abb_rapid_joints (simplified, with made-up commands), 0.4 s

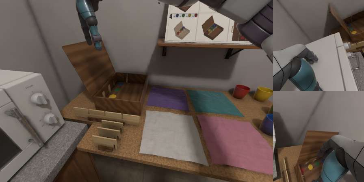R joints 146 29 -77 103 83 -90 56, 688 45 1276, 3 -3 -100, 95 31 2, 85, tips 22 5 153, 30 111 155, 6 111 154. L joints 45 89 31 128 93 -96 38, 495 428 1213, 0 0 -100, -100 0 0, 119, tips 21 14 152, 30 -130 154, 6 -130 154. Torso joints 357. Base. Head -12 31. Camera 247 -18 1329, 84 -17 -52, -20 -98 0
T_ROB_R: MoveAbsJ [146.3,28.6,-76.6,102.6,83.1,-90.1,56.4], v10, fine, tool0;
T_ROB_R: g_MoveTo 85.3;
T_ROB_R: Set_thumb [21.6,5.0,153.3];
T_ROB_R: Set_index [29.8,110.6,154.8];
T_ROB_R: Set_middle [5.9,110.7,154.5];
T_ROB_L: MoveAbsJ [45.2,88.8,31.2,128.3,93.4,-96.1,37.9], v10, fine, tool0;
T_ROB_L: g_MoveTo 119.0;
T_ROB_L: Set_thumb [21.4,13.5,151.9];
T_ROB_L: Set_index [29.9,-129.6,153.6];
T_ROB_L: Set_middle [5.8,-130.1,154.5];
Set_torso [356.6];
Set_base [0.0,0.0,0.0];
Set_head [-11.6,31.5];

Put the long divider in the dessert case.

T_ROB_R: MoveAbsJ [141.9,31.7,-74.7,105.3,85.0,-82.7,40.8], v80, fine, tool0;
T_ROB_R: g_MoveTo 53.1;
T_ROB_R: Set_thumb [21.6,22.0,153.4];
T_ROB_R: Set_index [29.7,92.5,154.8];
T_ROB_R: Set_middle [5.9,92.7,154.5];
Set_base [-0.1,0.2,0.0];
Set_head [-11.5,31.5];
